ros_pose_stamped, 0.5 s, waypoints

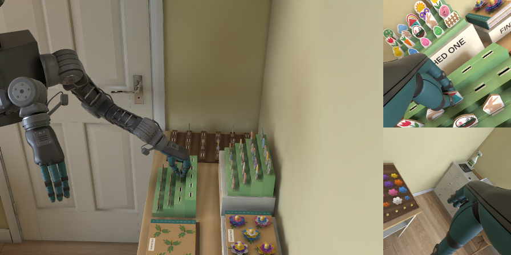R 611 69 463, 0 0 -100, 100 0 0, 96, tips 15 -12 123, 21 106 124, 4 106 125, -13 107 122. L 304 565 100, 3 12 -99, -53 -84 -12, 0, tips 15 -38 125, 24 -53 126, 7 -52 126, -11 -43 56. Base. Camera 1518 -62 1151, -74 41 -53, 48 88 1
right_pose: {position: {x: 0.6112, y: 0.0689, z: 0.4633}, orientation: {x: -0.707, y: -0.707, z: 0.000, w: 0.000}}
right_gripper: {position: 0.0960}
right_thumb: {thumb_x: 0.0149, thumb_y: -0.0120, thumb_z: 0.1231}
right_index: {index_x: 0.0211, index_y: 0.1056, index_z: 0.1242}
right_middle: {middle_x: 0.0039, middle_y: 0.1063, middle_z: 0.1253}
right_ring: {ring_x: -0.0125, ring_y: 0.1067, ring_z: 0.1216}
left_pose: {position: {x: 0.3038, y: 0.5649, z: 0.0996}, orientation: {x: -0.960, y: 0.274, z: 0.001, w: 0.062}}
left_gripper: {position: 0.0000}
left_thumb: {thumb_x: 0.0149, thumb_y: -0.0382, thumb_z: 0.1248}
left_index: {index_x: 0.0240, index_y: -0.0532, index_z: 0.1258}
left_middle: {middle_x: 0.0074, middle_y: -0.0524, middle_z: 0.1261}
left_ring: {ring_x: -0.0108, ring_y: -0.0430, ring_z: 0.0557}
base: {forward: 0.0000, left: 0.0000, turn_left: 0.000}

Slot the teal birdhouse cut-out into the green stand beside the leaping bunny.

right_pose: {position: {x: 0.6111, y: 0.0689, z: 0.4630}, orientation: {x: -0.707, y: -0.707, z: 0.000, w: 0.000}}
left_pose: {position: {x: 0.3036, y: 0.5650, z: 0.0996}, orientation: {x: -0.960, y: 0.274, z: 0.001, w: 0.063}}
left_gripper: {position: 0.0089}
left_thumb: {thumb_x: 0.0149, thumb_y: -0.0347, thumb_z: 0.1248}
left_index: {index_x: 0.0240, index_y: -0.0578, index_z: 0.1258}
left_middle: {middle_x: 0.0074, middle_y: -0.0581, middle_z: 0.1261}
left_ring: {ring_x: -0.0103, ring_y: -0.0415, ring_z: 0.0602}
base: {forward: 0.0001, left: 0.0002, turn_left: 0.000}
